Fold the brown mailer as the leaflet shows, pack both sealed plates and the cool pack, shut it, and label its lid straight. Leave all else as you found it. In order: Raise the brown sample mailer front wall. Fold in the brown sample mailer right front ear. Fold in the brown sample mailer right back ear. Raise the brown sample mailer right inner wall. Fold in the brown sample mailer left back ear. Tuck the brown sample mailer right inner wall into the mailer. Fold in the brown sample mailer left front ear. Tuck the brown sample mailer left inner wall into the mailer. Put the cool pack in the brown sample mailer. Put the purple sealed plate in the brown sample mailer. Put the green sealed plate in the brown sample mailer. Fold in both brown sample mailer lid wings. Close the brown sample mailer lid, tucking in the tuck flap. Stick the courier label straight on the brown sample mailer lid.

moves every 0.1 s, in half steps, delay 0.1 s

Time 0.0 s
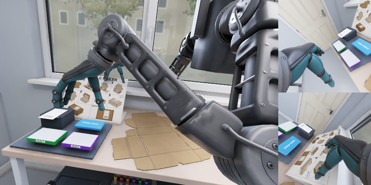C516 R465539445499600500400500509096t515488623i521606624m504606625r487607622e555543478 L461539337500600500600500490096t515512623i521394624m504394625r487393622e551535290

hold
R500496500 L500496500
R500488500e500488500 L500488500e500488500
R500476500e502474501 L500476500e502476501
R500466500e502464501 L500466500e503464499
R500458500e498460499 L500458500e498460499
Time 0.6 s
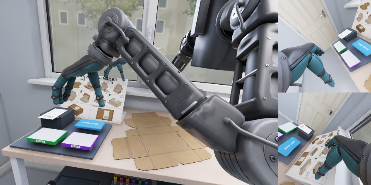C516 R465535445499600500400499509096t515488623i521606624m504606625r487607622e554540478 L461535337500600500600500490096t515512623i521394624m504394625r487393622e551533290

R500446500e492456498 L500448500e493456501
R500450500e496456500 L498450499e496456500
R500456500e498458499 L500454500e497458501
R500462500e500460500 L502462501e500460500
R500460500e500460500 L500462500e500460500
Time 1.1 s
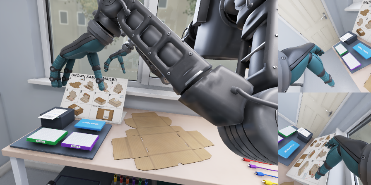C516 R465522445499600500400499509096t515488623i521606624m504606625r487607622e554529478 L461522337500600500600500490096t515512623i521394624m504394625r487393622e550521290

R500460500e500460500 L498460499e500460500
R500462500e502460501 L500460500e500460500
R500460500e500460500 L500460500e500460500
R500462500e502460501 L500462500e502460501
R500460500e502460501 L500460500e502460501
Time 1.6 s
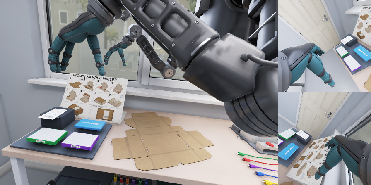C516 R465511445499600500400499509096t515488623i521606624m504606625r487607622e553518478 L461512337500600500600500490096t515512623i521394624m504394625r487393622e550511290

R500462500e502460501 L500462500e502458501
R500460500e500458500 L500460500e500458500
R500460500e500458500 L500460500e500458500
R500458500e500458500 L500458500e500458500
R500458500e500458500 L500458500e500458500
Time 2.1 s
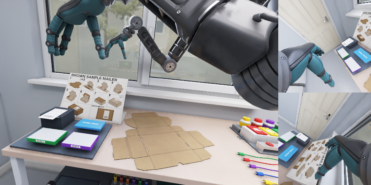C516 R465500445500600500400500509096t515488623i521606624m504606625r487607622e554507478 L461501337500600500600500490096t515512623i521394624m504394625r487393622e550500290

R500462500e503460499 L500462500e503458499
R500472500e509462500 L500472500e507460499
R500484500e506476501 L500484500e507476499
hold
hold
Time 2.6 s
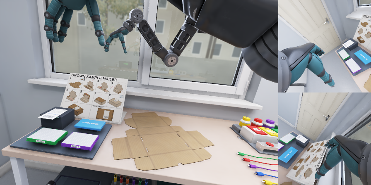C516 R465493445499600500400500509096t515488623i521606624m504606625r487607622e555497478 L461493337500600500600500490096t515512623i521394624m504394625r487393622e551489290

hold
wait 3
Ri498500500m500487500r500495501
Ri496500500m500461491r500472499
Ri495500500m501443468r501440477
Rm502453453r502441452
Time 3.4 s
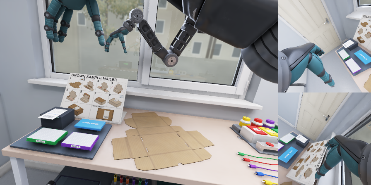C516 R465493445499600500400499509095t515488623i519606624m504591625r487598623e555497478 L461493337500600500600500490096t515512623i521394624m504394625r487393622e551490290

Ri498500500m502476459r505465451
Rm501494478r503491467
Rr500499487
Rr500500494
hold
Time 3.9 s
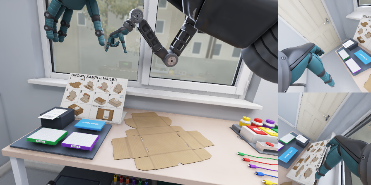C516 R465493445499600500400499509072t515488623i516605624m506544575r490540569e555497478 L461493337500600500600500490096t515512623i521394624m504394625r487393622e551490290

Li499500500m500513500r500505501
Li496500500m500539491r500528499
Li495500500m501557468r501560478
Li495500500m502547453r502559452
Lm502524459r504536447
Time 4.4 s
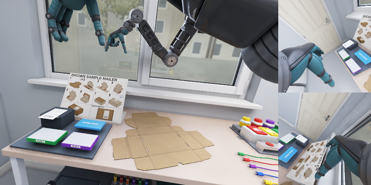C516 R465493445499600500400499509072t515488623i516605624m506544575r490540566e555497478 L461493337500600500600500490084t515512623i518394624m504432616r486424620e551490290

Lr502508469
Lr500501490
Lr500500496
hold
hold
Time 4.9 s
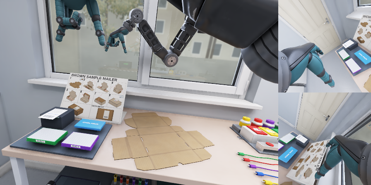C516 R465493445499600500400499509072t515488623i516605624m506544575r490540566e555497478 L461493337500600500600500490072t515512623i515395624m506456575r490460569e551490290

hold
hold
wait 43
R519516483t500505501i499495501 L520518504500504500500
R537536466501500503500t500512501i499489501 L542540507500508500500
R556554449500500504500t500513501i500488501 L565562511500512500500
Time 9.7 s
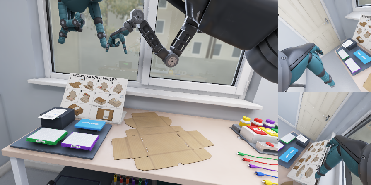C516 R467495443499600500400499510068t515490624i515602625m506544575r490540566e556498478 L463496338500600500599500488072t515512623i515395624m506456575r490460566e553490289

R560558442500500504500t500512499i500487495 L575574514500516500500
R564562439501500503500t500511493i500487488 L583580516498518499500
R565564438500500504500t500513485i501487483 L585582515498518499500
R565562438500500504500t500511484i500496492 L587582516500518500500
R565562438500500504500t500503491i501497493 L589582517500518500500
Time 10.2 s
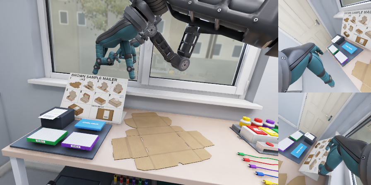C516 R483511427495600500401495510034t516512615i516579611m506544575r490540566e574503475 L485516342500600500596500473072t515512623i515395624m506456575r490460566e578489285

R564562439500500504500t500501498i500499500 L589580517500520500500
R564562439503500504500t500504500i501495498m500500498r500500499 L592576519500520500500
R565562438503500504500t500502499i500499500m500500499 L595572519500520500500
R565562438500500504500t500506498i500495498m500500498r500500498 L598566518500520500500
R564564439500500504500t501508498i501493498m500500497r500500497e543496489 L604562519500522500500
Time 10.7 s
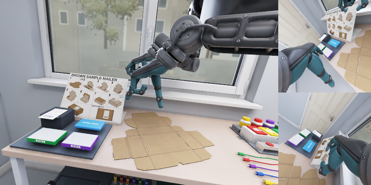C516 R501528411491600501401491510028t516517609i516576609m506544573r490540565e591504472 L510537347500600500590500456072t515512623i515395624m506456575r490460566e601479281

R564562439500500504500t500501498i500500498m500500501r500500501 L606558520500522500500
R562562438500500504500t500496499i499505500 L607552521500524500500
R562560438500500504500 L609544522500524500500
R555552446 L607540521500522500500
R544542458501500503500 L603538521501522498500
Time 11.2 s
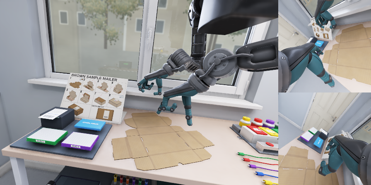C516 R517545395487599502401487510029t516517607i516578608m506544574r490540566e602503466 L539551353499600500578500438072t515512623i515395624m506456575r490460566e616466280

R524524477 L586532518499518497500
L564524513498514499500
R499500502 L535514508
L511504501
L500500500
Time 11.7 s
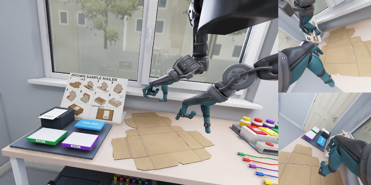C516 R522549390486599502401486510030t516516607i516578608m506544574r490540566e604502463 L557557357500600500570500429072t515512623i515395624m506456575r490460566e622460281

hold
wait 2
B500500498
B501500493
B502500486
B503500478
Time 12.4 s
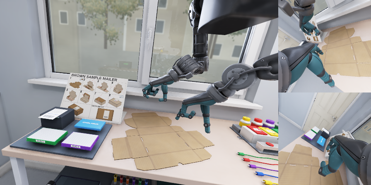C516 R522549391486599502402486511030t516516607i516578608m506544574r490540566e605502463 L556557357500600500570500428072t515512623i515395624m506456575r490460566e621460281

B504500471
B504500465
B505500460
B506501454
B507501447
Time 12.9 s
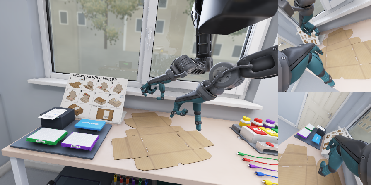C516 R520549399487599503403486522030t516516607i516578608m506544574r490540566e611502461 L550557361500600500561500421072t515512623i515395624m506456575r490460566e606460278

B508501442
B509502437
B510503433
B511503429
B512504425
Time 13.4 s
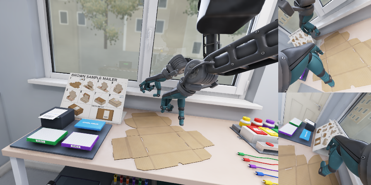C516 R518549413488599506411486542030t516516607i516578608m506544574r490540566e620502454 L539557370500600499542500409072t515512623i515395624m506456575r490460566e575460276

B512505422
B512506419
B512507418
B512508416
B512509415
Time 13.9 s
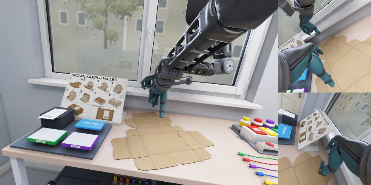C516 R519549432490599510427486567030t516516607i516578608m506544574r490540566e629502441 L527557384500600500514500401072t515512623i515395624m506456575r490460566e534460284

B511509415
B510510415
B510511416
B509511417
B508511419
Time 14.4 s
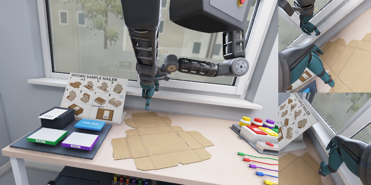C516 R525549447494599512452486586030t516516607i516578608m506544574r490540566e632502422 L518557400500600500482500402072t515512623i515395624m506456575r490460566e493460303

B507511421
B506511424
B504510428
B503509432
B503509436
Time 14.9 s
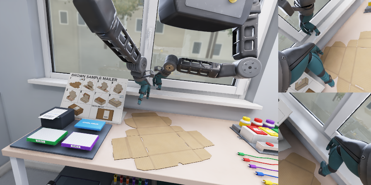C516 R535549458497599514479486597030t516516607i516578608m506544574r490540566e630502402 L514557414499600500454500411072t515512623i515395624m506456575r490460566e462460328

B503509441
B502508447
B501506452
B501505458
B500505464
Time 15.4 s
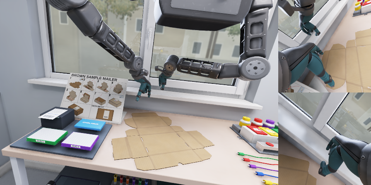C516 R544549462500599514500486599030t516516607i516578608m506544574r490540566e625502387 L514557424499600500436500423072t515512623i515395624m506456575r490460566e445460351

B500504471
B501503477
B500502484
B500501491
hold
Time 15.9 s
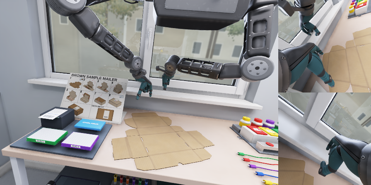C516 R549549463502599514510486599030t516516607i516578608m506544574r490540566e622502380 L515557428500600500429500430072t515512623i515395624m506456575r490460566e439460362

R501500503
hold
hold
hold
hold
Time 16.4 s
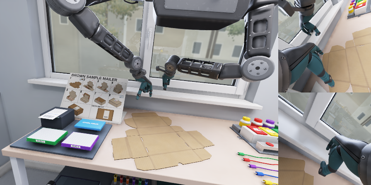C516 R549549463502599514510486598030t516516607i516578608m506544574r490540566e622502380 L515557428500600500428500430072t515512623i515395624m506456575r490460566e439460363

hold
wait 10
R516512479498492499500 L510514478500508500500
R533526457497486498500 L523530455500516500500
R547538437496480500500 L534542434500522500500
R551542430496476500500 L537548425500526500500
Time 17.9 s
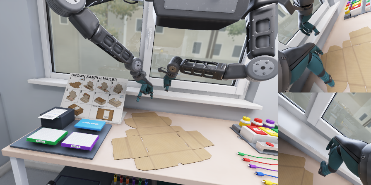C516 R553552458502599513505487599030t516516607i516578608m506544574r490540566e627501378 L518560424500600500424500435072t515512623i515395624m506456575r490460566e439461363

R555546425494474499500 L538552420498528499500
R558546425494474499500 L540552419498528499500
R557546426496474500500e586458493 L539552421500528500500
R556546424494474499500 L539552421500528500500
R555546425494474499500 L534554430498526499500
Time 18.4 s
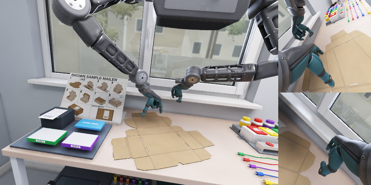C516 R567564439500600508482492598030t516516607i516578608m506544574r490540566e651491372 L528573402500600500410500456072t515512623i515395624m506456575r490460566e443467364

R555546425494474499500 L529556440498522499500
R557546426494474499500 L521558459498514499500
R555544425494476499500 L513560477498506499500
R555546425496476500500 L505560491500502500500
R553546426496474500500 L502552497
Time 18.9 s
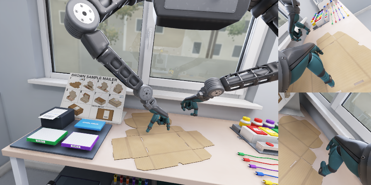C516 R583576419500600503459497591030t516516607i516578608m506544574r490540566e666480371 L535589389500600500404500471072t515512623i515395624m506456575r490460566e450476367

R550548431494476499500 L501530498
R544552442494480499500e512490507 L497510501
R528556458497486498500e495506504
R516560479498492499500e481520501
R505560491e473528499
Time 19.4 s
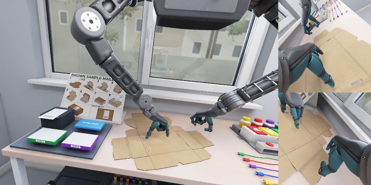C516 R595590402501600499442502581030t516516607i516578608m506544574r490540566e671476372 L535596388500600500404500472072t515512623i515395624m506456575r490460566e454480369

R501554498
R498532499 L500500500
hold
hold
hold
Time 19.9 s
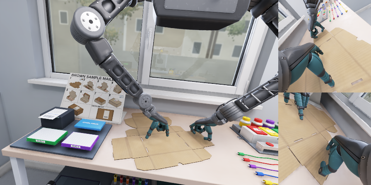C516 R595601401501600498441502581030t516516607i516578608m506544574r490540566e665481372 L535596388500600500404500472072t515512623i515395624m506456575r490460566e454480368

hold
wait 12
R500504500 L500504500
R500510500 L500510500
R500514500 L502514501
R500514500 L502514501
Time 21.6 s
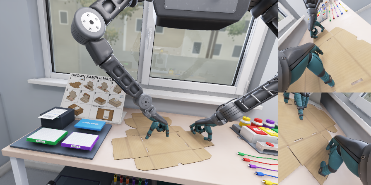C516 R595601401501600498441502581030t516516607i516578608m506544574r490540566e665482372 L535597388500600500404500472072t515512623i515395624m506456575r490460566e454481369

R499514502 L501514498
R502514501 L500514500
R500514500 L500514500
R501516498 L500514500
R501518498 L497516501
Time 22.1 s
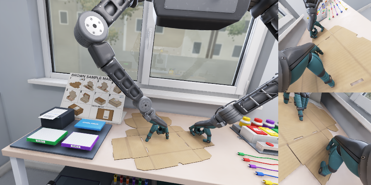C516 R595604401501600499441502581029t516517607i516578606m506544574r490540566e663483372 L535600388500600500404501472072t515513623i515395624m506456575r490460566e456482370

R501520498i500500502 L497520501
R508520486500506500500t501498501 L501520503498508503500t501497501i502499500
R518518471500514500500 L509520505498516503500
R529518452500520500500i500499503 L517520507500520504500t501495502i504497500
R537518434499524497500t504495501 L526520503500524504500i505497499
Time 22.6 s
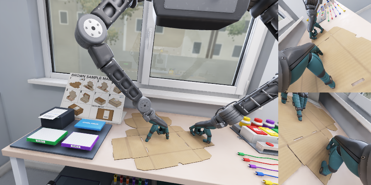C516 R595604400500600499446501584027t513519606i516580606m506544574r490540566e662483371 L536601389502600500403502477075t518516622i512397624m506456575r490460566e454484374

R539518426497526498500t504492502 L530518503498530503500t496491503i505498500
R533518429498528499500t504491502i500497504 L526518507500530504500t496489504
R528518429498528499500 L523520508500530504500t495487504i504496499
R526520425497526498500t505490502 L526520503500530504500t494487504
R521520434497524498500t505490501 L521520507501528503500t494486504
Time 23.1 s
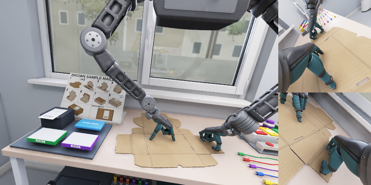C516 R603604386500600500467500594027t514520607i516579607m506544574r490540566e661480364 L542601389502600500400502500078t518518621i516394624m506456575r490460566e452492391

R517520441497520498500t505490501 L519520506499522502500t493485504
R512520454497514498500t506489500i500497503 L511520504501514503500t492484504i501499500
R509520471i500497503 L505520503501508503500t491483504
Rt504489500 Lt491483504
Lt492483504i501501500
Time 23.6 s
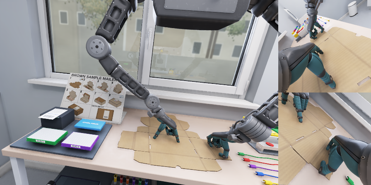C516 R605604377500600499482501598028t516518607i516578607m506544574r490540566e658480360 L546601390501600499401501515077t517516622i516392623m506456575r490460566e454495402

Lt491482504i501502501
R502502480t504489500 L498522499
R493478476500500500500 L496524495t491481504i501503501
R465468472504500500500t500496500i499500502 L495526493t492480504i502504501
R436470467506502501500t497508499i500499499m500500499r500500499 L493528492
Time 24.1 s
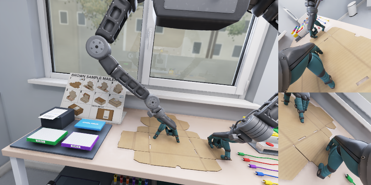C516 R604602374500600498482502598037t520508609i516577610m506544574r490540566e659478359 L546601389500600499401500515076t514515622i513392622m506456575r490460566e454495402

R414482457508502502500t497513498i501496497m500500497r500500497 L491532491t495479504i505505502
R412488453509502500500t498516497i501492496 L491532488t496479505i505506503
R413490454509502500500t499511497i501493496m500500497r500500497 L490534490t498478505i507508504
R412492453508500502500t499497500i499505500m500500502r500500502 Lt500478505i508511504
R412492453508500502500i499508501m500500503r500500503 Lt502478505i509513505
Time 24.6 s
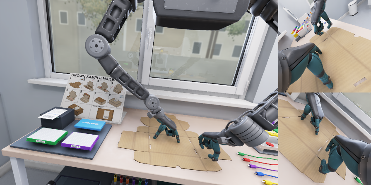C516 R583597364499600506483494598019t516523606i517570606m506544571r490540563e644482352 L545602388500600500401500514076t510514622i511391621m506456575r490460566e454495399

R412492453508502502500 Lt503478505i509515505
R416498453506502501500 Lt503477506i509517506
R425506458506500501500 Lt504476506i510518506
R449522472504500500500 Lt504475506
R479538488 L488534489t504475506i510517506
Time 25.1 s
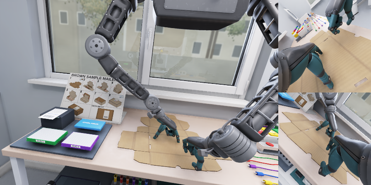C516 R560597352497599513484487598030t516516607i516578607m506544574r490540566e620487349 L546602388501600501401501514076t511515622i512392622m506456575r490460566e454495399

R497532496 Lt505474506
hold
Lt505473506i509517505
hold
Lt505472506
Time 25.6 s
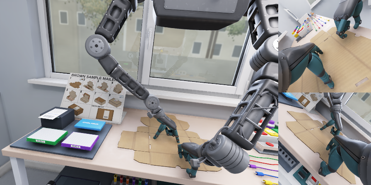C516 R556602351498599514484486598030t516516607i516578607m506544574r490540566e609489353 L546601389501600501401501514076t513515622i515392623m506456575r490460566e454495399

hold
R503500495
R504500493
R504500493 Lt505471506i507517505
hold
hold
